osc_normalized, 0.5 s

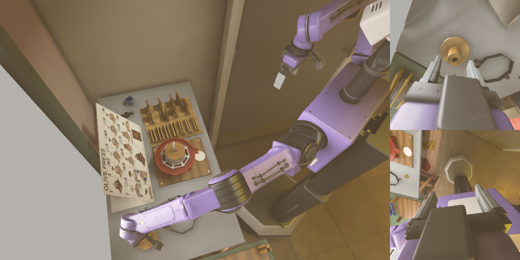R 259 40 432, 0 0 -100, 0 -100 0, 94. L 288 763 77, 0 0 -100, 0 -100 0, 63. Base. Camera 69 732 1085, 35 -38 -86, -71 -70 2

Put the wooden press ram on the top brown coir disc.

[0.000, 0.000, 0.000, 0.000, 0.000, 0.000, -1.00, 0.004, -0.001, -0.198, -0.002, 0.004, -0.002, -0.33, 0.000, 0.000, 0.000]
